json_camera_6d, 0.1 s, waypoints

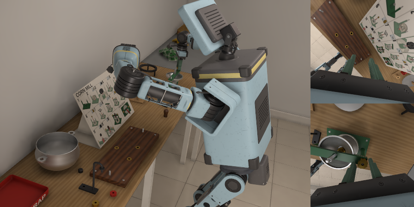R 158 -246 2308, -11 88 46, -11 -48 87, 37. L -147 -52 1651, -11 87 48, -35 -48 80, 39. Base. Camera 1020, 10 -88 -47
{"right": {"position": [0.158, -0.246, 2.308], "rotation": [-0.988, -0.047, -0.149, -0.109, -0.476, 0.873], "gripper": 0.037}, "left": {"position": [-0.147, -0.052, 1.651], "rotation": [-0.929, 0.079, -0.363, -0.354, -0.482, 0.802], "gripper": 0.039}, "base": [0.000, 0.000, 0.000]}

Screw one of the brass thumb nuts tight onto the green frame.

{"right": {"position": [0.158, -0.246, 2.308], "rotation": [-0.538, 0.339, -0.772, -0.835, -0.338, 0.434], "gripper": 0.037}, "left": {"position": [-0.147, -0.051, 1.652], "rotation": [-0.928, 0.080, -0.363, -0.354, -0.481, 0.802], "gripper": 0.039}, "base": [0.000, 0.000, 0.000]}
